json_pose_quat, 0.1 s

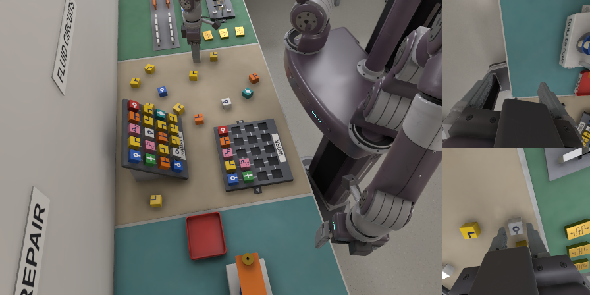R 349 -466 42, 0 0 -100, -34 -94 0, 42. L 266 400 167, -1 -1 -100, 91 -42 0, 94. Base. Camera 572 498 868, -17 -52 -84, -94 34 -2
{"right": {"position": [0.349, -0.466, 0.042], "rotation": [0.000, -0.985, 0.170, 0.000], "gripper": 0.042}, "left": {"position": [0.266, 0.400, 0.167], "rotation": [0.003, 0.844, 0.536, -0.006], "gripper": 0.094}, "base": [0.000, 0.000, 0.000]}

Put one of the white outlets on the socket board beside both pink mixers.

{"right": {"position": [0.350, -0.465, 0.024], "rotation": [0.000, -0.985, 0.170, -0.001]}, "left": {"position": [0.266, 0.399, 0.167]}}
